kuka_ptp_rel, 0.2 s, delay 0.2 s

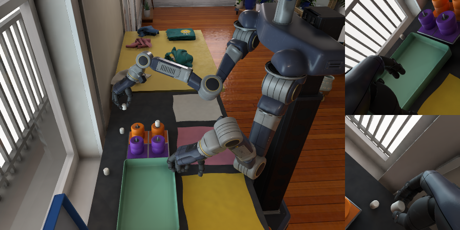R joints -42 64 60 70 -38 -72 -26, 648 -74 143, 0 0 -100, 98 17 0, 14, tips 15 29 124, 24 59 126, 6 57 125, -10 43 56, -22 42 51. L joints 42 25 -2 116 37 -115 -37, 398 339 153, 0 0 -100, -94 35 0, 75, tips 14 -2 124, 24 -91 126, 6 -92 125, -10 -40 66, -21 -39 60. Torso joints 555. Base. Camera 484 958 848, -5 -80 -60, -100 6 0

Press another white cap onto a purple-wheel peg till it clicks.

R: PTP_REL {A1 -4.88, A2 -2.16, A3 -0.21, A4 3.64, A5 0.79, A6 -1.12, A7 0.59}
R: GRIP(0.0)
R: SET_thumb({thumb_x 0.0, thumb_y 2.0, thumb_z -1.0})
R: SET_index({index_x 0.4, index_y -1.7, index_z -0.7})
L: GRIP(74.1)
